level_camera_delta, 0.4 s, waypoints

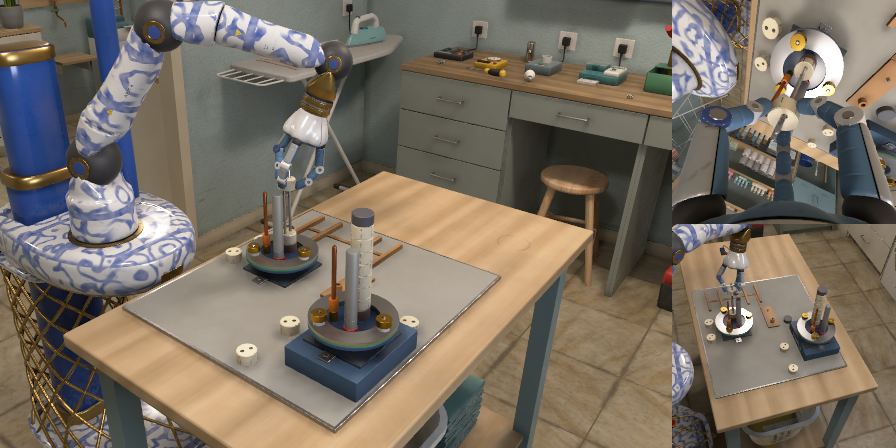R -91 502 1208, -35 93 -8, 64 18 -74, 33, tips 0 -24 146, 21 12 146, -22 12 146. Base. Camera 1538, 1 45 90, 100 -1 0

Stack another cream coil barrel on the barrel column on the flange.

R507543500493500529488t500504499i499499500m505498499 B500500500
